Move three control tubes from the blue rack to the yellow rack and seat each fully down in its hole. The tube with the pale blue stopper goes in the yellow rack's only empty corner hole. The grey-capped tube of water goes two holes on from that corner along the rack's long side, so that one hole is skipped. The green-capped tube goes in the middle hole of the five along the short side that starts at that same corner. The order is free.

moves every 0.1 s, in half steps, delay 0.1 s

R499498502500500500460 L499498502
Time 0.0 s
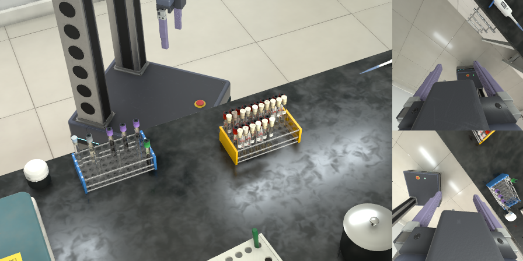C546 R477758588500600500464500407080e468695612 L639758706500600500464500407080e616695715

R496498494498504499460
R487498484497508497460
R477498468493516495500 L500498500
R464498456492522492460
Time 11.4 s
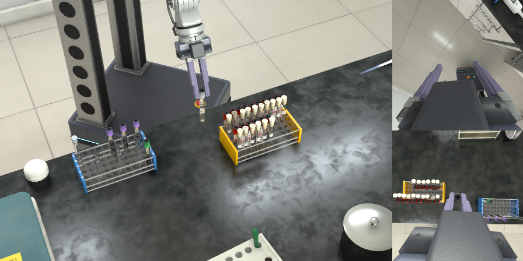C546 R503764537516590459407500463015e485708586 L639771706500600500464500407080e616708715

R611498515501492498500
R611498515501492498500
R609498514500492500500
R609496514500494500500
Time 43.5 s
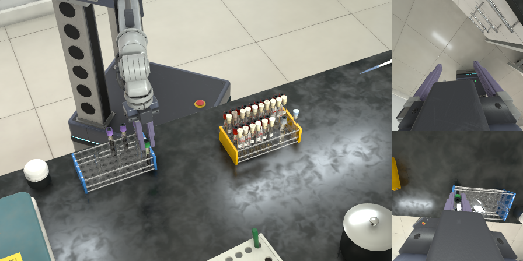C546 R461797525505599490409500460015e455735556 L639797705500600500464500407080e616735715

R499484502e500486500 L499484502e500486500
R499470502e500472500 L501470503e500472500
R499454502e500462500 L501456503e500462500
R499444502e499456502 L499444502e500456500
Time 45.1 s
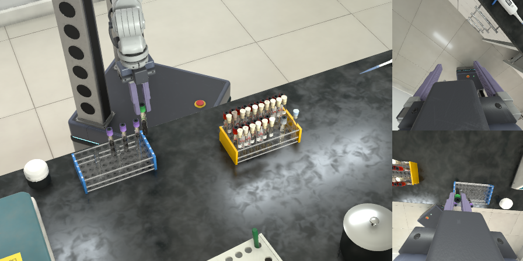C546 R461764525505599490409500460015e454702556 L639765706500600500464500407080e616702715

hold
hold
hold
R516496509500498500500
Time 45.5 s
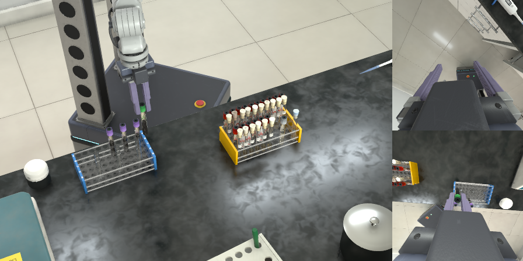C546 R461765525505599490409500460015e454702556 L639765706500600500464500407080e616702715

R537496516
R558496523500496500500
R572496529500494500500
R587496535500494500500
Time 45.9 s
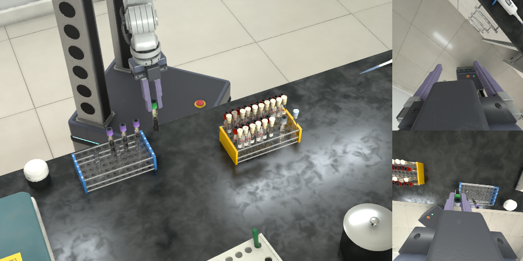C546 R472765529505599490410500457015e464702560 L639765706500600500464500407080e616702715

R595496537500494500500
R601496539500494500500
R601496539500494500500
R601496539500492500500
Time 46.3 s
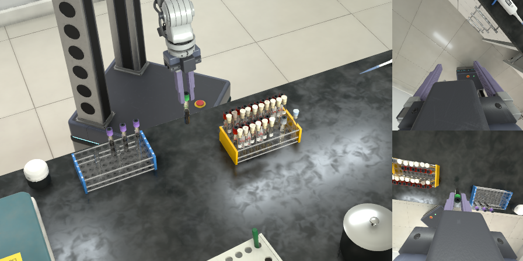C546 R493765536505599490412500453015e482702566 L639765706500600500464500407080e616702715

R599496538501492498500
R601496539501494498500
R599496538500494500500
R599496538500492500500
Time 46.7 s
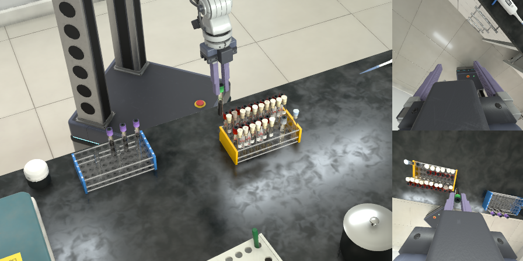C546 R515765543505599491414500449015e500702572 L639765706500600500464500407080e616702715

R599496538501492498500
R599496538501494498500
R601496539500494500500
R598496540500494500500
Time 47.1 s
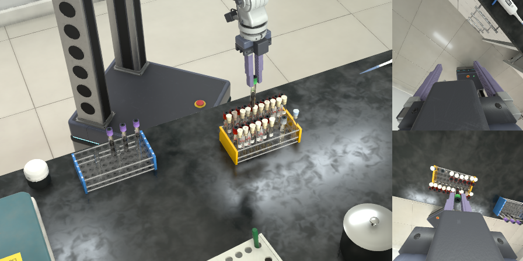C546 R536765551506599491417500444015e518702577 L639765706500600500464500407080e616702715

R593496538500494500500
R576496531501494498500
R561496524501494498500
R539496517
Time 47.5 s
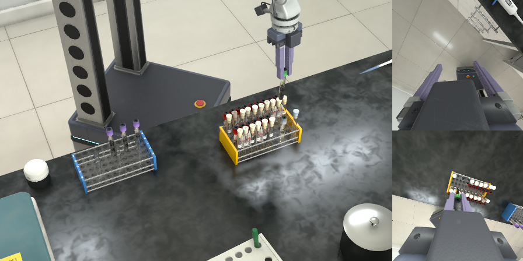C546 R553765557506599491419500441015e533702581 L640765706500600500464500407080e616702715

R522496509
R508496506
hold
hold
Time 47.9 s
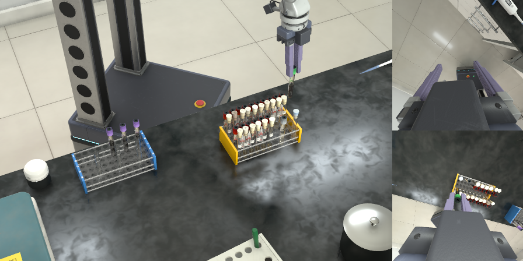C546 R556765558507599491420500440015e535702582 L640765706500600500464500407080e616702715

hold
R498500499 L500502500
R500512500e503516499 L500514500e500516500
R499530502e502532501 L499530502e500532500
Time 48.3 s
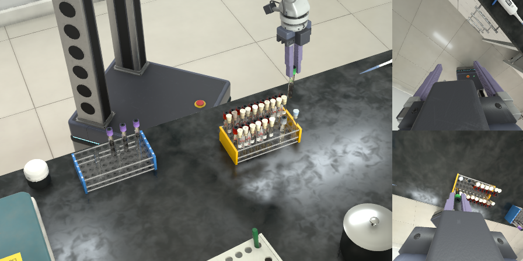C546 R556766558507599491420500440015e535703582 L640766706500600500464500407080e616703715

R499546502e503542499 L499546502e500542500
R499556502e503546499 L499556502e500546500
R499556502e503546497 L499556502e500546500
R497556501e503546499 L497558501e500546500
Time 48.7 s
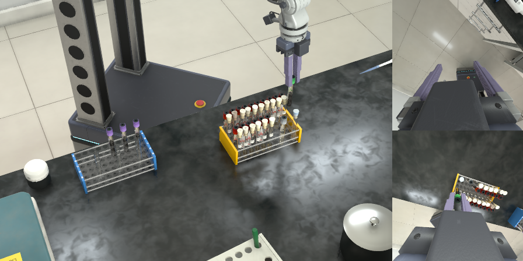C546 R556776558506599492420500440015e536713582 L640776706500600500464500407080e616713715

R497554501e502546501 L497554501e500546500
R497548501e502546501 L499550502e500546500
R499534502e501538503 L499536502e500538500
R499516502
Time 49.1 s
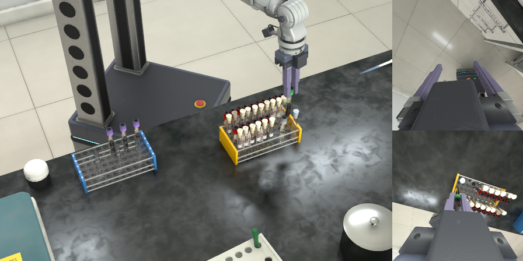C546 R556785558506599492420500440015e535723582 L640785706500600500464500407080e616723715

hold
hold
hold
R500498500 L500498500
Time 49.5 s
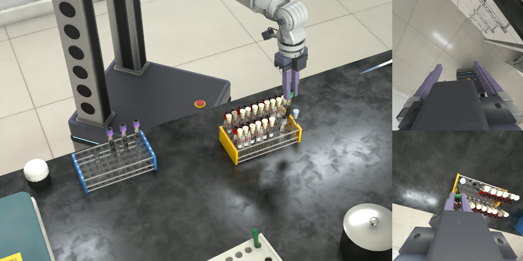C546 R556785558507599492420500440015e535723582 L640786706500600500464500407080e616723715

hold
R498498499
hold
hold
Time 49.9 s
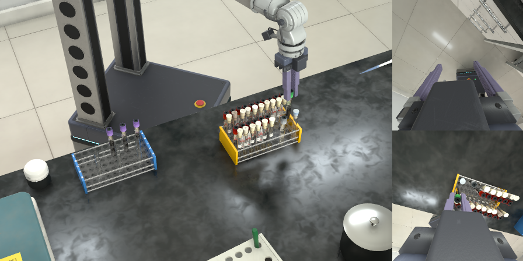C546 R556785558507599492420500440015e535723582 L640786706500600500464500407080e616723715

hold
hold
hold
L499500502
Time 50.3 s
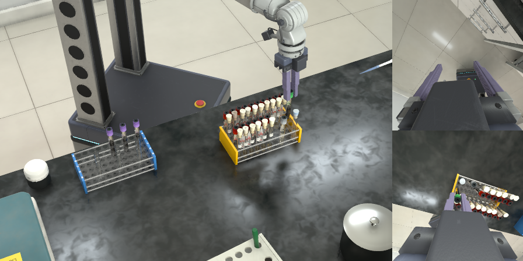C546 R556785558507599492420500440015e535723582 L640786706500600500464500407080e616723715

R497500501
R497502501 L499502502
R500502500 L499504502
R500502500 L499502502
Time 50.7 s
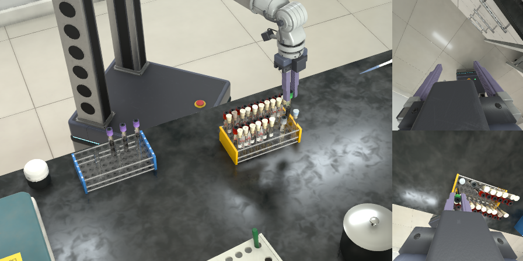C546 R556786558507599492420500440015e535724582 L640786706500600500464500407080e616724715

R499502502 L499504502
R499504502 L497504501
R499504502 L497506501
R499506502 L500506500
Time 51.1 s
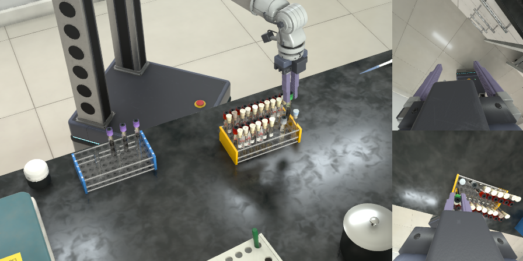C546 R556787558507599492420500440015e535725582 L640788706500600500464500407080e616725715

R499506502 L500506500
R499506502 L499506502
R497506501 L497506501
R497508501 L499508502
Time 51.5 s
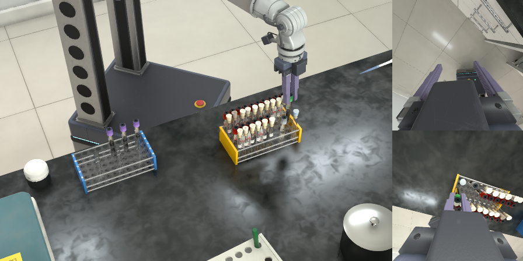C546 R556789558507599492420500440015e535727582 L640790706500600500464500407080e616727715

R500508500 L499508502
R500508500 L499508502
R499508502 L499508502
R499508502 L499508502
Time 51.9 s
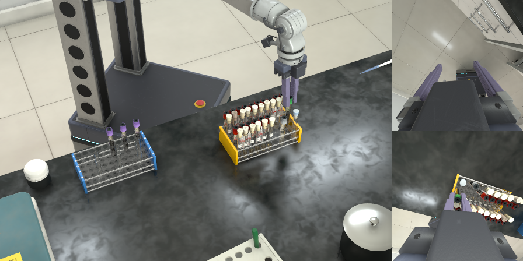C546 R556792558507599492420500440015e535729582 L640792706500600500464500407080e616729715

R499508502 L499508502
R499508502 L498508499
R497508501 L498508499
R497508501 L499508502
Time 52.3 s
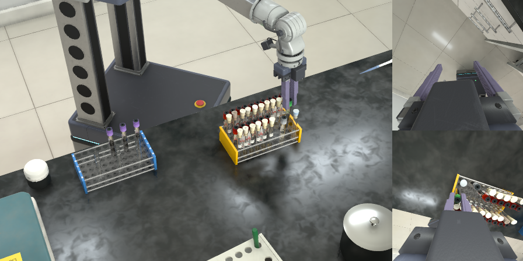C546 R556794558507599492420500440015e535731582 L640794705500600500464500407080e616731715

R499508502 L499508502
R499506502 L499508502
R500506500 L500506500
R500506500 L499506502
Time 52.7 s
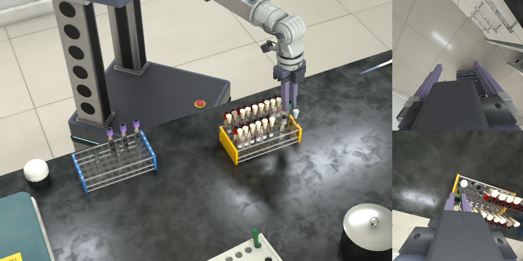C546 R556796558507599491420500440015e535733582 L640796706500600500464500407080e616733715

R499506502 L499506502
R499504502 L497506501
R499504502 L497504501
R499502502 L499504502
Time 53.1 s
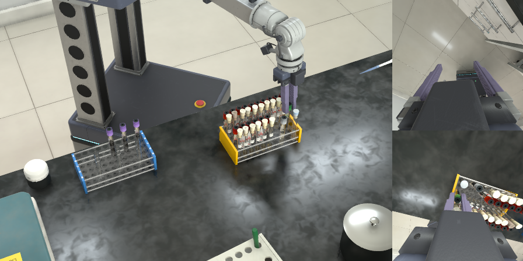C546 R556797558507599491420500440015e535735582 L639798706500600500464500407080e616735715

R500496500 L500496500
hold
hold
L499498502
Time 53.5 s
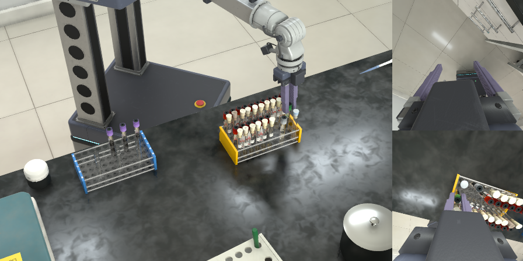C546 R556797558506599492420500440015e535735582 L640798706500600500464500407080e616735715

hold
R499498502500500500510
R499498502500500500509
hold
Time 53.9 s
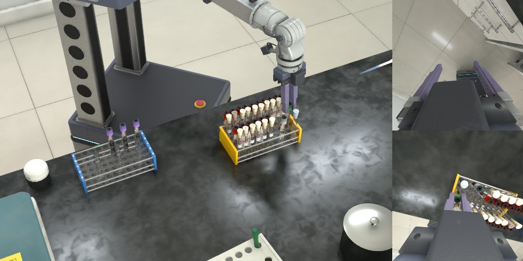C546 R556797558506599492420500440016e535735582 L640798706500600500464500407080e616735715

hold
hold
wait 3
R498494499 L499494502
R498482499e498486499 L499482502e500486500
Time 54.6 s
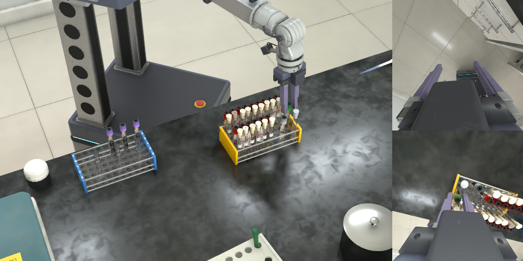C546 R556797558506599492420500440024e535735582 L640797706500600500464500407080e616735715

R499466502e499470502 L499466502e500470500
R499452502e498458504 L499452502e500458500
R499440502e497454503 L499442502e500454500
R499438502e497454503 L498438499e500454500
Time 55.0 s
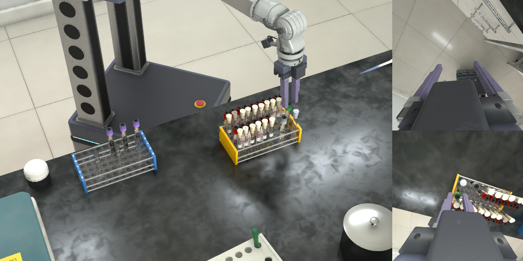C546 R556789558507599491420500440024e535726582 L640789706500600500464500407080e616726715

R499438502e497456503 L498438499e500456500
R499440502e499456502 L499440502e500456500
R499440502e499454502 L499440502e500454500
R499440502e500456500 L499440502e500456500
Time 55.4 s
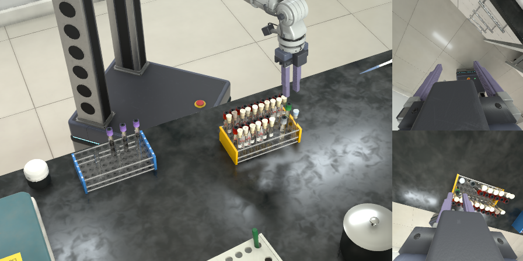C546 R556779558507599491420500440024e535716582 L640779706500600500464500407080e616716715

R498446499e501456498 L499448502e500456500
R498460499e501462498 L499460502e500462500
R499478502
R499494502
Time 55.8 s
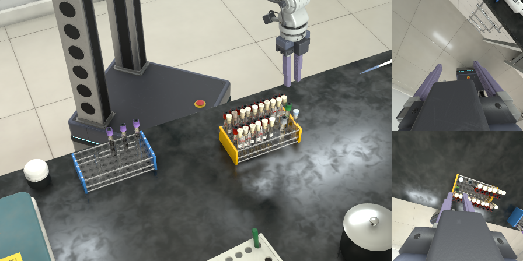C546 R556771558506599492420500440024e535709582 L640772706500600500464500407080e616709715

hold
hold
hold
R488494512493498495540
R476490525487496490540
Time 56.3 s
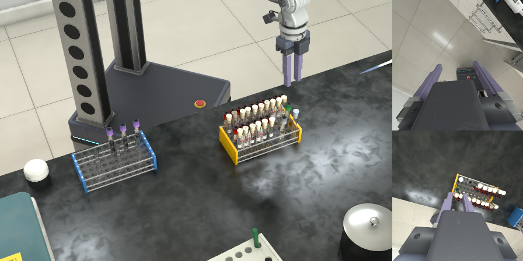C546 R556772558507599491420500440024e534709583 L640772706500600500464500407080e616709715

R463486541481492483540 L497496501
R455480548476490479540
R453478547476492479540
R463478541481494483536
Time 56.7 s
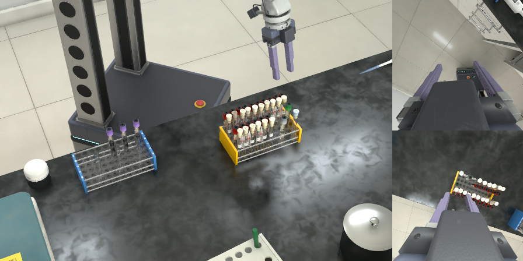C546 R548769566520595477423501436048e517709601 L639772706500600500464500407080e616709715

R475484528485494489500
R486488518492496494500
hold
hold
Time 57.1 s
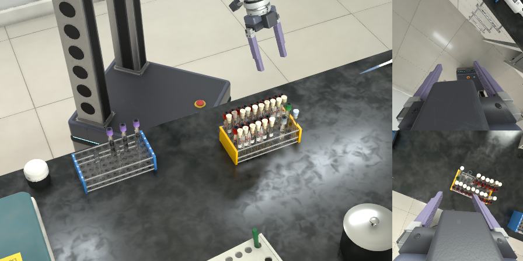C546 R544767572527591470426500433079e510709610 L639772706500600500464500407080e616709715

R500498500500500500500
hold
hold
hold
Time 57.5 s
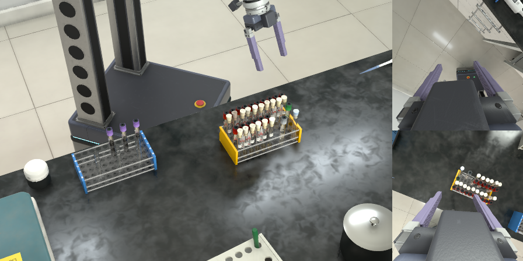C546 R544767572527591470426500433079e510709609 L639772706500600500464500407080e616709715

hold
hold
hold
hold
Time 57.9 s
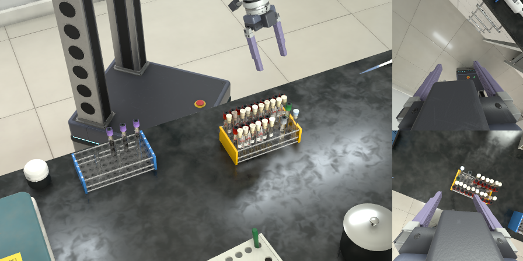C546 R544767572527591470426500433079e510709609 L639772706500600500464500407080e616709715

hold
hold
hold
hold
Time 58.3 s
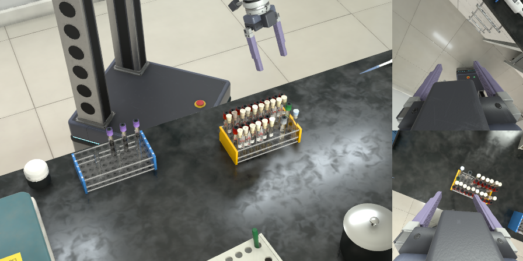C546 R544767572527591470426500433079e510709609 L639772706500600500464500407080e616709715

done
